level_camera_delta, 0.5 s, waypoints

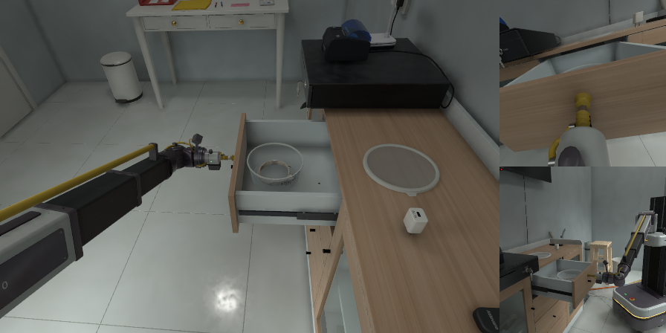R -66 588 687, 100 0 -8, -8 0 -100, 0. Camera 668, -3 67 74, 100 4 0

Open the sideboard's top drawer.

R493499502500500500540
